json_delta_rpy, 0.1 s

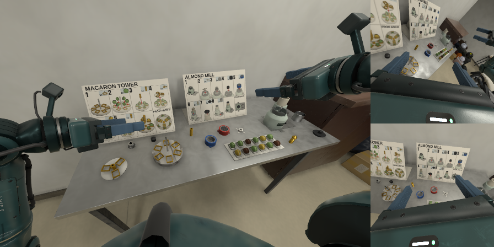R 411 -328 368, 88 15 -44, 29 -92 26, 110. L 396 94 288, 50 -79 -34, -70 -61 37, 110. Base. Camera 114 -14 504, 76 -13 -63, -17 -99 0

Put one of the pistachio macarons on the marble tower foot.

{"right": {"position": {"x": 6.8, "y": 7.1, "z": -6.9}, "rotation": {"roll": 1.2, "pitch": 1.9, "yaw": 0.6}}}
